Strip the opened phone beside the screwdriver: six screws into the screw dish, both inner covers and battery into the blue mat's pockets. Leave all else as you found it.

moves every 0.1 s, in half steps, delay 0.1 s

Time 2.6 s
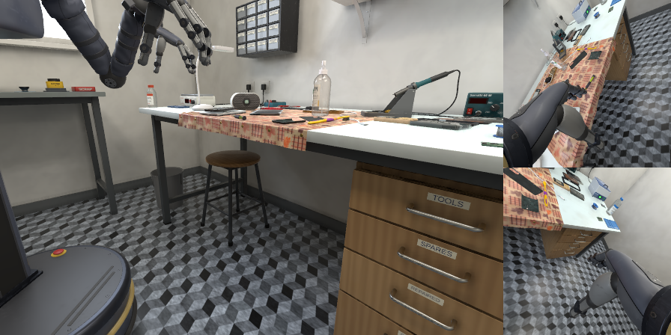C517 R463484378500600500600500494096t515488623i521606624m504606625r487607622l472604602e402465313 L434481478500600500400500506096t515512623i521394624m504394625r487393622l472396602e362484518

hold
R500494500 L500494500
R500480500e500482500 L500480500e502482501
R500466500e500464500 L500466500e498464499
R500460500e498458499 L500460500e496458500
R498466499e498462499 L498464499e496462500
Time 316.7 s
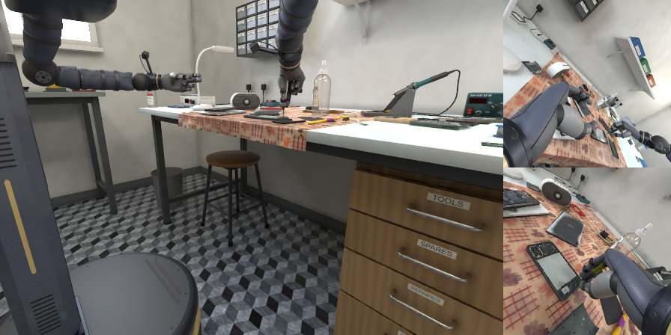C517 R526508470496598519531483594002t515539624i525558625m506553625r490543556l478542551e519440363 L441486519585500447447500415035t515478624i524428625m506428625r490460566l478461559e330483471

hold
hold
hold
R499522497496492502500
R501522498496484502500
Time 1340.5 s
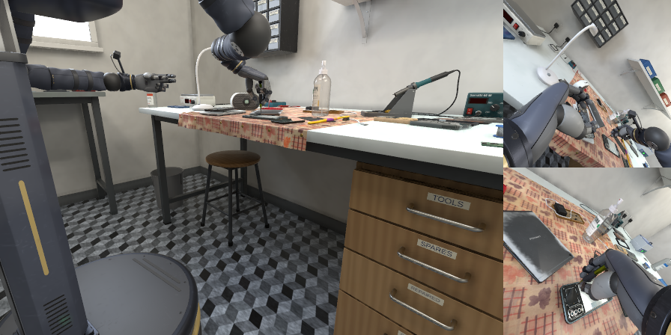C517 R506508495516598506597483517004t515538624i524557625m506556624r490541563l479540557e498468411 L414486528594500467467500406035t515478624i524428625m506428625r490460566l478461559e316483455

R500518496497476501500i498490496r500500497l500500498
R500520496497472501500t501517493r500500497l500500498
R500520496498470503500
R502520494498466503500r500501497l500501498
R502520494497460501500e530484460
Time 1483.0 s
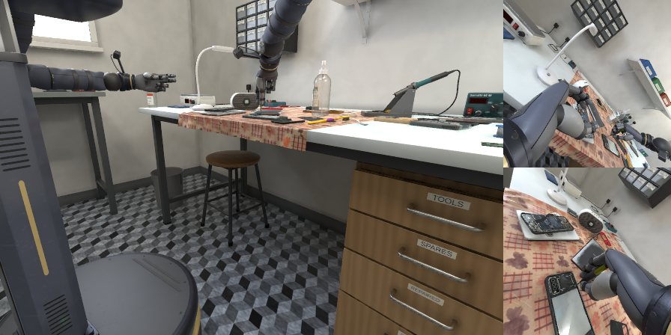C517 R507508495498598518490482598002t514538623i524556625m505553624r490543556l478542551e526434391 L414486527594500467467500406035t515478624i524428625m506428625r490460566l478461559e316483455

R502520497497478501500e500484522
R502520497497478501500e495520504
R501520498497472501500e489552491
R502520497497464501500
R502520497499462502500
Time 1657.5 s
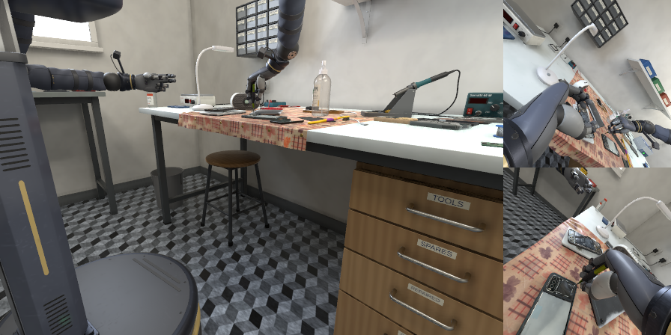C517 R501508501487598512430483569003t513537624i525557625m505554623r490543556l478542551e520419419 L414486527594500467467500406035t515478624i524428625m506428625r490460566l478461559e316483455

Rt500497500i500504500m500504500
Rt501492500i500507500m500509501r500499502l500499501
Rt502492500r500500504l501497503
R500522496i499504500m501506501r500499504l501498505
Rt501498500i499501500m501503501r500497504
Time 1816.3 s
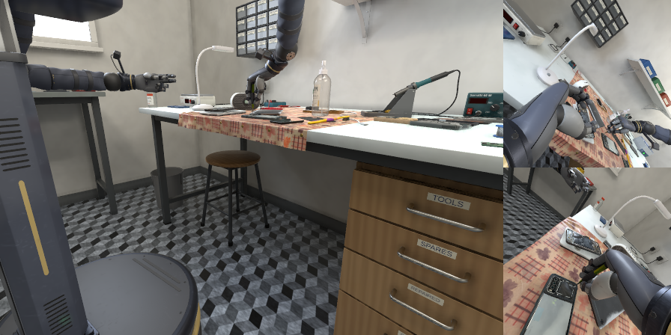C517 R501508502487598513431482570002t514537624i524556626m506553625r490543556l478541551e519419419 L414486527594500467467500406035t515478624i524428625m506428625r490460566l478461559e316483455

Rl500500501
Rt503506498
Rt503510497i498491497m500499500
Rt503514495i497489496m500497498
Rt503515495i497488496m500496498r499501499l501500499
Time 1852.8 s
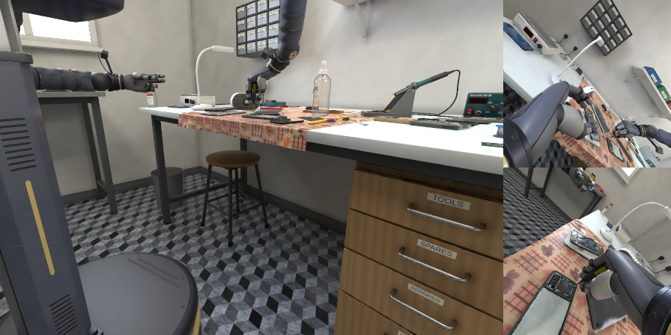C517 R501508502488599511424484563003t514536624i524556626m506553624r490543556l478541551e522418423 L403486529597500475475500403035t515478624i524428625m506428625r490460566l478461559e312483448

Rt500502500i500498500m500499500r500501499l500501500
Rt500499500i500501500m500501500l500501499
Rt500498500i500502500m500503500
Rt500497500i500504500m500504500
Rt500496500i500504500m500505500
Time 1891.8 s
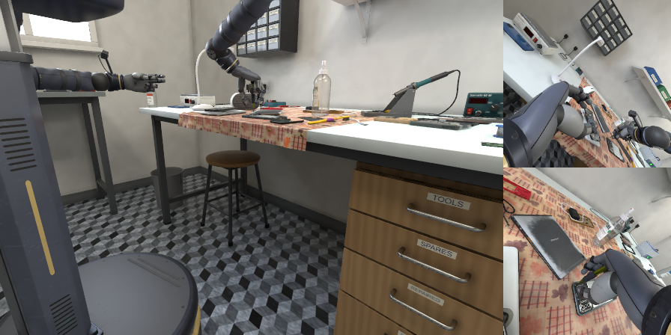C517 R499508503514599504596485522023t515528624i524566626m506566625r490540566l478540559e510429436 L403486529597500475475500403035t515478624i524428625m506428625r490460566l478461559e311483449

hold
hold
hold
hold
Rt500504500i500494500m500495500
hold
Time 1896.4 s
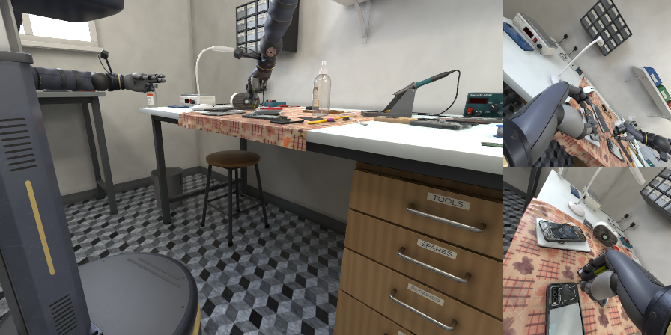C517 R501508502496599514467485593002t515538624i524556626m505553625r490543556l478542550e525410417 L403486529597500475475500403035t515478624i524428625m506428625r490460566l478461559e311483449

R502520497498462499500t502513495i498490495e493516519
R502520497497462501500t502512496i498490496m500499500
R502520497497464501500
R502520497497468501500t502515495i497489496m500497499e492530512
R501520498497474501500t502516494i497488495e496534507
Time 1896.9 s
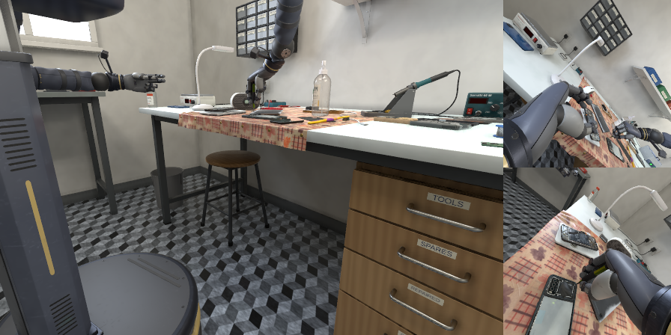C517 R501508502492599512437485576003t515537624i524556625m506554625r490543556l478542550e522410422 L403486529597500475475500403035t515478624i524428625m506428625r490460566l478461559e311483449

R502520497498478499500m500496499e497532505
R500520496498480499500i498491497m499493497e497530505
R502520497497484501500
R502520497497490501500t502514495
Rt501513495m500495497
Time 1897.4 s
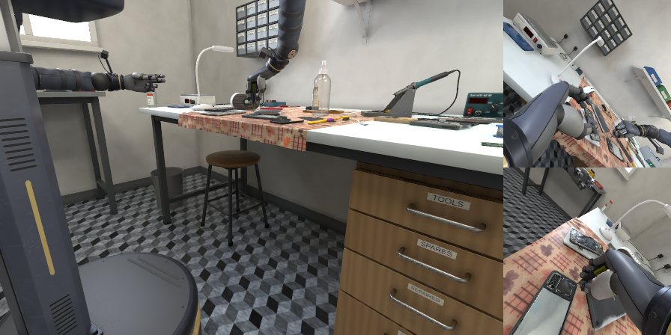C517 R502508502489599510424485564002t515538623i524557626m505552625r490543556l478542550e521416423 L403486529597500475475500403035t515478624i524428625m506428625r490460566l478461559e311483449

Rt501513496m500496498
Rt501512496i498492497
Rm500497498
Rt501511496
hold
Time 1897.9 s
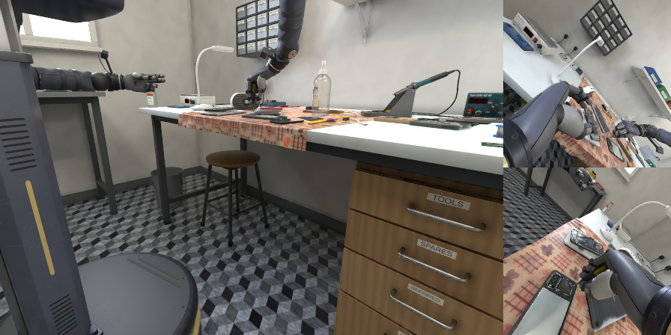C517 R501508503489599510424485563002t515538624i524557626m505552624r490543556l478542550e521416424 L403486529597500475475500403035t515478624i524428625m506428625r490460566l478461559e311483449

hold
Rt501512496
Rt501514495i498491497m500496498
R499518497e500514496
R499516497t501507498i499495498m500498499
Rt501500500i500501500m501500500
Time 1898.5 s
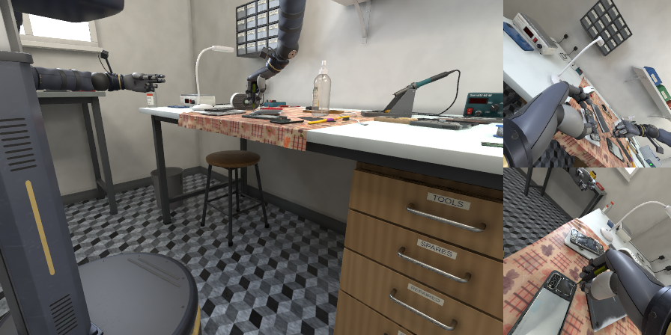C517 R501508503489599510424485563002t515538624i525556626m505553624r490543556l478542550e521416423 L403486529597500475475500403035t515478624i524428625m506428625r490460566l478461559e311483449

Rt500498500i500502500m500502500
Rt500497500i500503500m500503500
Rt500497500i500504500m499504500
Rt500492500i500508500m500510500r500499502l500499501
Rt500494501i499506500m500512501r500497503l501498505
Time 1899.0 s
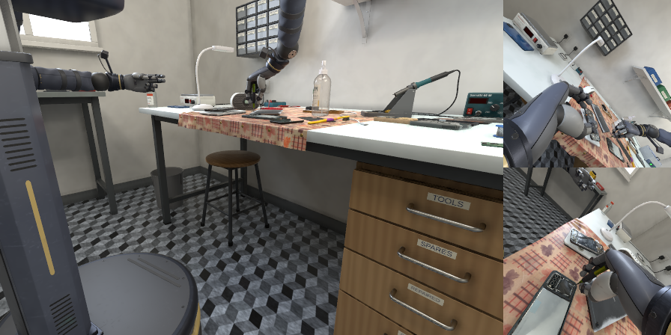C517 R501508503489599510424485563010t515534624i525561626m505557624r490543556l478542550e521417423 L403486529597500475475500403035t515478624i524428625m506428625r490460566l478461559e311483449

Rm501508501r500498506l500498504
Rt500499500r500499504l501498506
Rm501500500
R502516497498510499500r500500502l501499504
R500516496498528499500r500500502l500500502e513504473
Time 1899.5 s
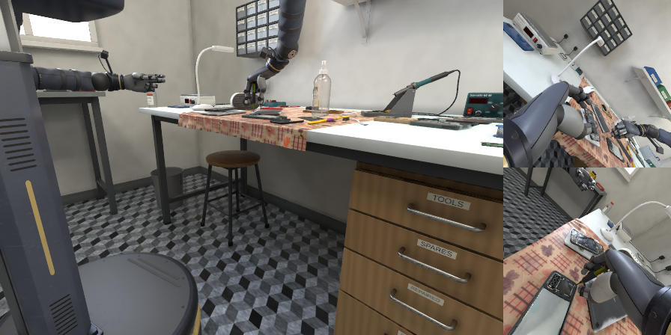C517 R501508503489599510424485564022t515528624i524566626m506566625r490541562l479539557e521417423 L403486529597500475475500403035t515478624i524428625m506428625r490460566l478461559e311483449

R499516494498548499500r500500502
R500516493500568500500r500500502l500500501
R499516494499580502500r500500502
R496516495499582502500r500500502
R497516498498582499500e495492508
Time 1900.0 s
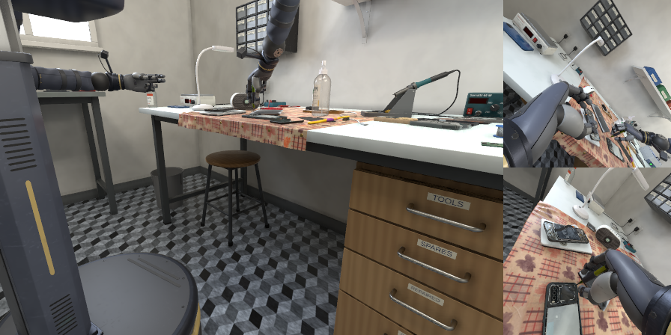C517 R501508502496599515471485595022t515528624i524566626m506566625r490540565l478539560e525411417 L403486529597500475475500403035t515478624i524428625m506428625r490460566l478461559e311483449

R498516496498584499500e499526502
R497516493497584501500e500558496
R498516492497584501500e491562513
R497516493496582500500
R494516498497582501500
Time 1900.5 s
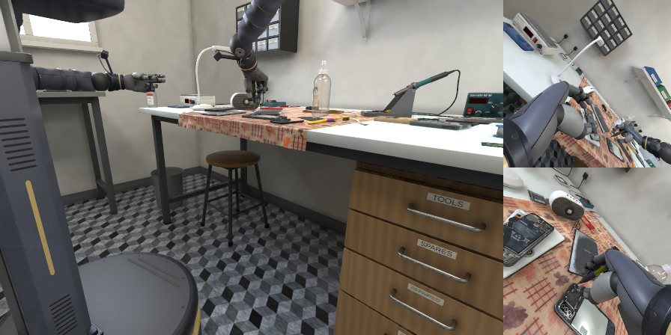C517 R500508502507599514547485587022t515528624i524566626m506566625r490540566l479539560e524418418 L403486529597500476476500403035t515478624i524428625m506428625r490460566l478461559e311483449

R496516500497584501500e458544561
R498516499497584501500e451540566
R498516499497574501500e452534560
R497516498497560501500
R499516497497540501500
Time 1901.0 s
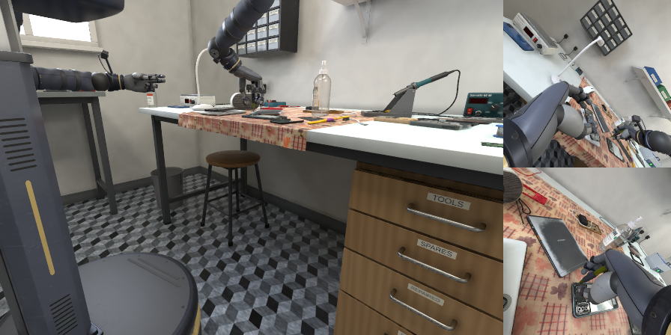C517 R500508503514599506593485533022t515528624i524566626m506566625r490540566l479539560e514427433 L403486529597500475475500403035t515478624i524428625m506428625r490460566l478461559e311483449

R499516497497518501500
hold
hold
hold
hold
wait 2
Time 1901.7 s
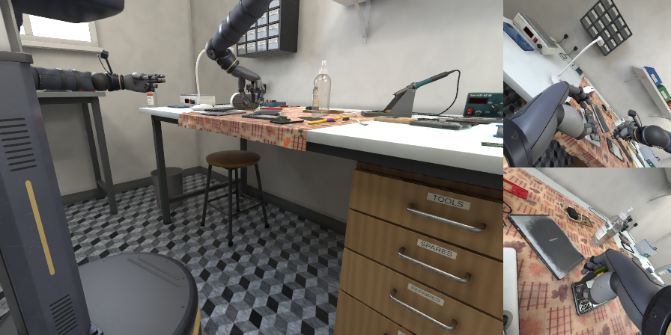C517 R499508503515599504597485521022t515528624i524566626m506566625r490540566l479539560e510429437 L403486529597500475475500403035t515478624i524428625m506428625r490460566l478461559e311483449

R502516497
Rt500503500i500495500m500496500
R502516497t500504500i500494500m500495500
Ri500494500m500495500
Rt500504500i500494500m500495500
Rt500503500i500495500m500495500
Rt500503500i500498499m500495500
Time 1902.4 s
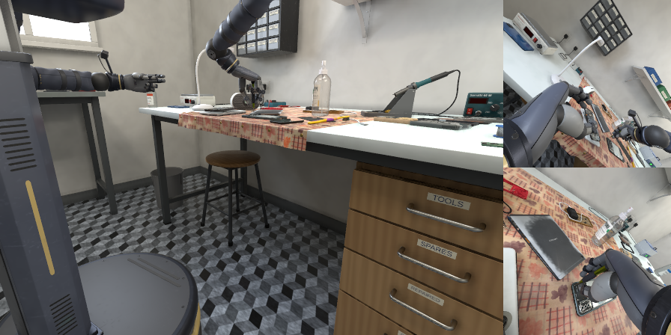C517 R500508503515599504597485521011t515533624i524559626m506560625r490540566l479539560e510429437 L403486529597500475475500403035t515478624i524428625m506428625r490460566l478461559e311483449

R500516496t500504500
Rt500499500i499497499m500499499
Rt501506498i499493499m500497498r500500499l500501499
Rt501513495i498489497m499493496r500500497l501500497
Rt502518493i497488496m499491496
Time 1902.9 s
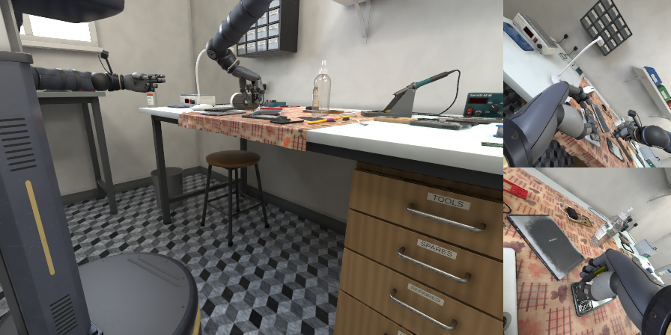C517 R500508503515599504597485521005t515536624i524557626m507556625r490540565l478539559e510429437 L403486529597500475475500403035t515478624i524428625m506428625r490460566l478461559e311483449

R498518496r500500497l501501497
R498520496i497488495r500500497l501501497
R499520494496494502500
R499520494496488502500r500500497l500500498
R499520494497484501500l500500498
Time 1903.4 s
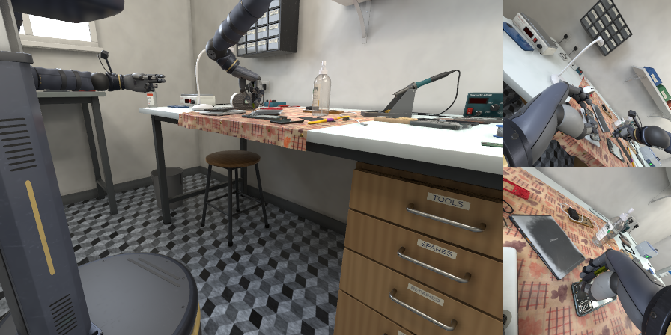C517 R500508503515599504596485524003t515538623i524556626m506554624r490540561l479540555e510429436 L403486529597500475475500403035t515478624i524428625m506428625r490460566l478461559e311483449

R499520494497482501500r500501497l500500498
R500520493498478503500
R502520494498472503500l500501498
R502520494496468502500r499501498e517486480
R500520493496466502500
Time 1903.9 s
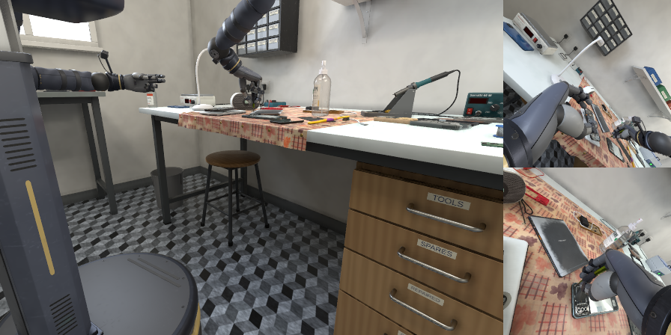C517 R500508503514599507589484544003t515537623i524556626m506554624r490541557l479540552e514428432 L403486529597500475475500403035t515478624i524428625m506428625r490460566l478461559e311483449

R502520494496462502500
R503520492496460502500
R501520491497460501500
R503520492497460501500e517488473
R503520492496460502500
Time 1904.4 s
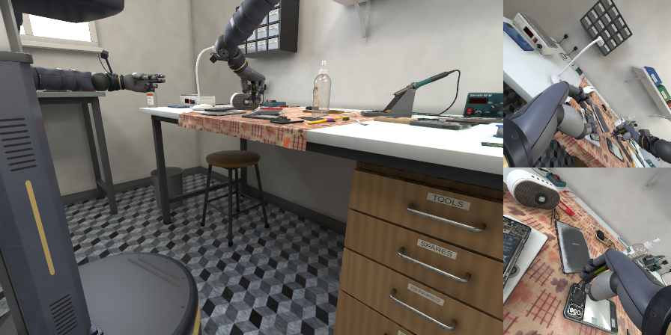C517 R500508502512599511567484572002t515538623i524556626m506554624r490542556l478541551e520423425 L403486529597500475475500403035t515478624i524428625m506428625r490460566l478461559e311483449

R503520492496460502500
R503520492496460502500
R503520492496460502500
R504520493499460502500e513504468
R504520493499460502500t501516494i497487495m500495498r500501500l500501500e511504472
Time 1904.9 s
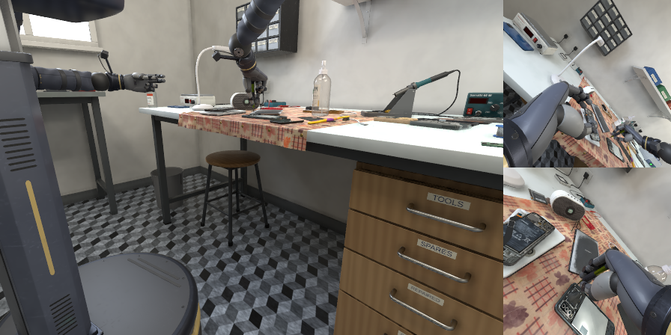C517 R500508502507599514536485592002t515537623i524556626m506554624r490542556l478541551e524419418 L403486529597500475475500403035t515478624i524428625m506428625r490460566l478461559e311483449

R504520493496460502500e507500481
R504520493497460501500e505494489
R504520493497460501500e502488497
R505520496497460501500
R505520496497460501500
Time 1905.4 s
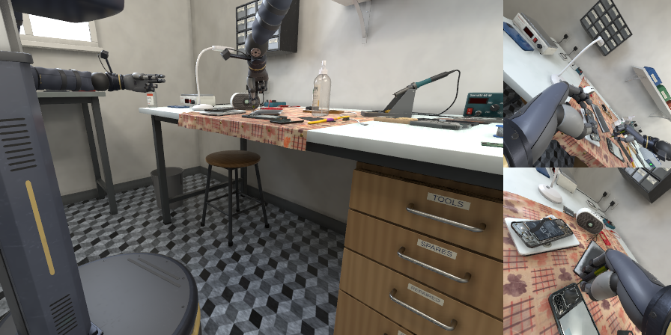C517 R500508502501599516499484599003t515537623i524556626m506554624r490543556l478542551e526416413 L403486529597500475475500403035t515478624i524428625m506428625r490460566l478461559e311483449

R505520496496460500500
R505520496496460500500
R505520496497462501500
R505520496497462501500t502515495
R505520496497460501500
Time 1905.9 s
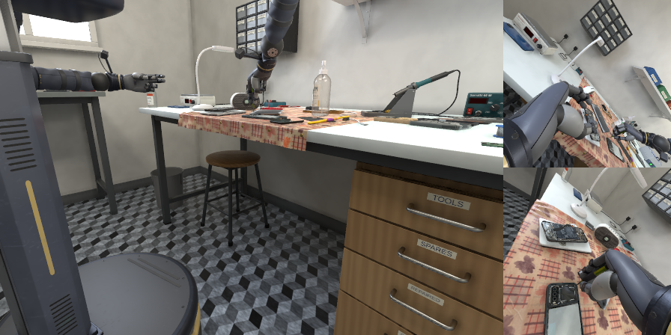C517 R501508502495599515464485592003t514537623i524556626m506554624r490543556l478542551e524410417 L403486529597500475475500403035t515478624i524428625m506428625r490460566l478461559e311483449

R505520496497460501500e493516519
R505520496498464499500e494526513 Le499500502
R505520496498468499500t502514495i498488495m500496498e495528508
R504520498497470501500e494530510
R504520498496474500500i497489495e494532510
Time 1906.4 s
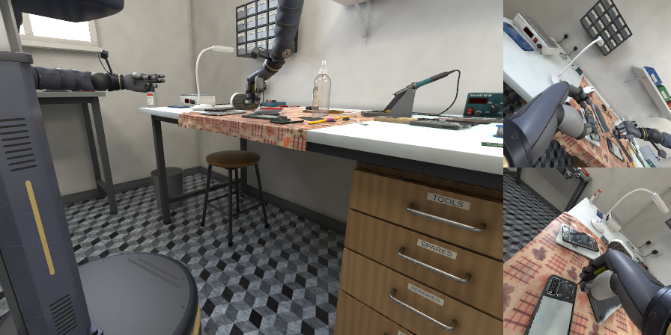C517 R501508502491599513435484575003t515537624i524555626m506554624r490543556l478542551e523412421 L403486529597500475475500403035t515478624i524428625m506428625r490460566l478461559e311483449

R502520497497480498500i497492497m500495497e496528507
R502520497498484499500e496524502
R502520497498486499500t502515494i498490496m500494497e495520504
hold
R502520497t502517494i497488496m500493497
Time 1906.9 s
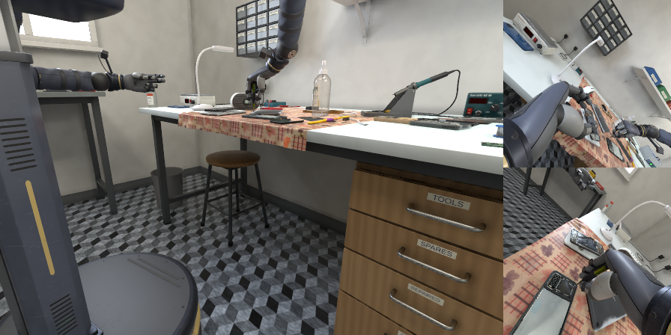C517 R501508502490599511424485563002t515537623i525555625m506554624r490543556l478542551e522417423 L403486529597500475475500403035t515478624i524428625m506428625r490460566l478461559e311483449

hold
Rm499492497
Rt502515494i497490496m499493497
Rt501513495i497491496m499494497
Rt501511496i498492497m500496498
Rt501510497i498493497
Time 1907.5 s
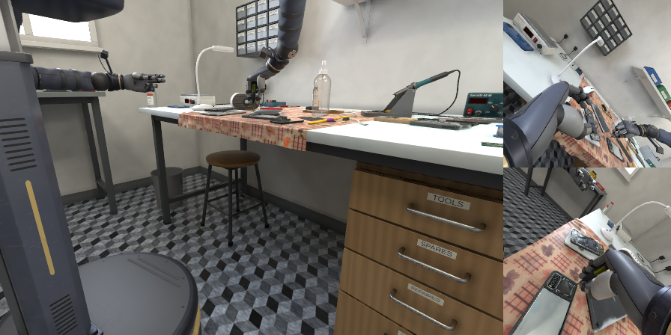C517 R501508502489599510424485563002t515537623i524555626m506554624r490543556l478542551e522417423 L403486529597500475475500403035t515478624i524428625m506428625r490460566l478461559e311483449

Rt501511496i498491497
R502518497
R502516497t501510497i498493498
Rt500504499i499497499m500498499
Rt500499500i500501500m500501500e501516498
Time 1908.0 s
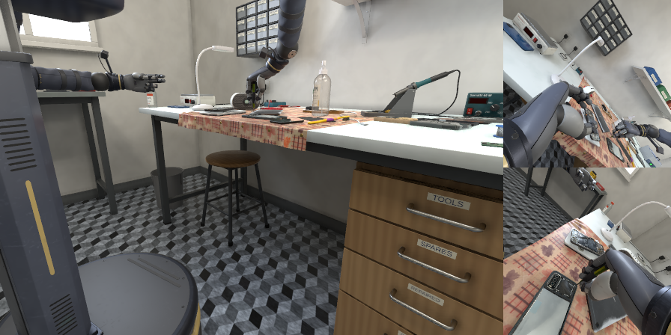C517 R501508502489599510424485563002t515537624i525555626m506554624r490543556l478542551e522417423 L403486529597500475475500403035t515478624i524428625m506428625r490460566l478461559e311483449

Rt500498500i500502500m500502500
R502516497t500497500i500503500m500503500
Rt500496500i500504499m500504500
Rt500493500i499510499m500509500r500499502l501498502
Rt500495500i499508499m500509500r500498506l501498503
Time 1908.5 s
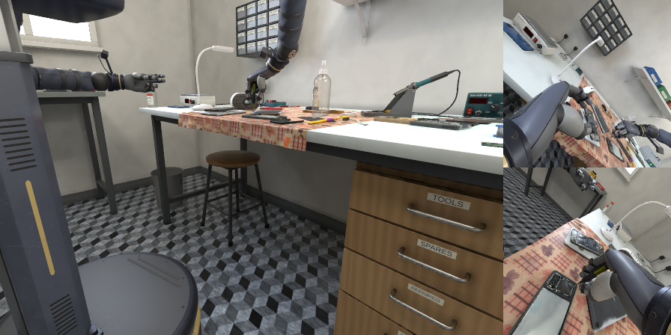C517 R501508503489599510424485563010t515533624i525559626m506557624r490543556l478542551e522418422 L403486529597500475475500403035t515478624i524428625m506428625r490460566l478461559e311483449

Ri499505500m500506501l501498506
hold
Rm501500501r500500502l500499503
R502516497498514499500t500499501r500500502l500500502
R500516496498534499500r500500502l500500502
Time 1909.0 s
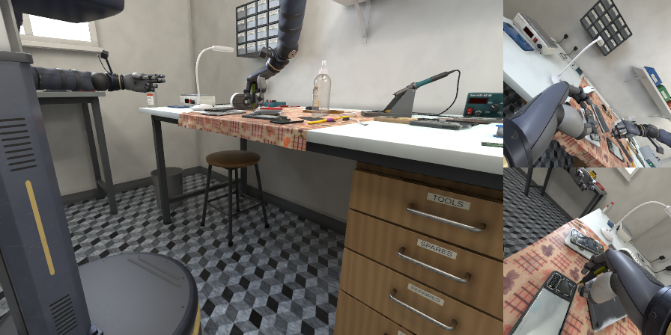C517 R501508502489599510424485563022t515529624i524566625m506566625r490541562l479539557e522418422 L403486529597500475475500403035t515478624i524428625m506428625r490460566l478461559e311483449

R499516494499556502500r500500502
R499516494499574502500r500500502
R499516494498582499500
R496516495498582499500
R495516497500582500500e495504511
